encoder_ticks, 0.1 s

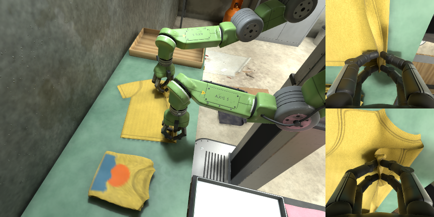R joints -21 -14 64 35 148 102 -48, 467 -49 840, 0 0 -100, -80 -60 0, 0, tips 19 -8 145, 18 8 144, -18 7 144, -18 -8 144. L joints -2 -35 48 79 37 -112 47, 362 189 828, 0 0 -100, -99 -15 0, 0, tips 18 7 145, 18 -9 144, -18 -9 145, -18 8 145. Torso joints 813. Base. Camera 343 601 1455, 11 -64 -76, -97 -25 7
1808,1893,2773,2443,3733,3211,1507,0,19,-8,145,18,8,144,-18,7,144,-18,-8,144,2027,1645,2594,2951,2464,771,2588,0,18,7,145,18,-9,144,-18,-9,145,-18,8,145,813,0,0,2048

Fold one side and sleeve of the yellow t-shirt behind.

1808,1911,2754,2431,3741,3193,1486,0,18,13,133,18,-20,127,-18,-21,127,-18,20,127,2028,1648,2591,2948,2462,775,2585,0,18,-14,133,18,20,127,-18,21,127,-18,-21,127,813,0,0,2048
